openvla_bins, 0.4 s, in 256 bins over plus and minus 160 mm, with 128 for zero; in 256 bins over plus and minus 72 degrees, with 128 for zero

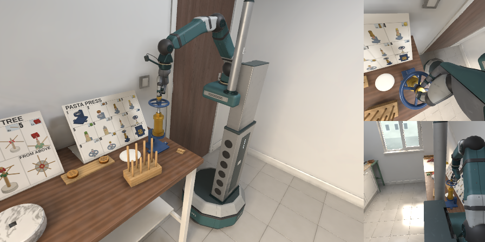R -117 -132 1006, -18 97 -17, 11 19 97, 5, tips 16 34 123, 16 63 125, 7 44 67. Base. Camera 1528, 8 -89 -45

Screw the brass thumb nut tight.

130 128 128 125 153 142 3 128 128 128 128 128 128 128 128 128 128 128 128
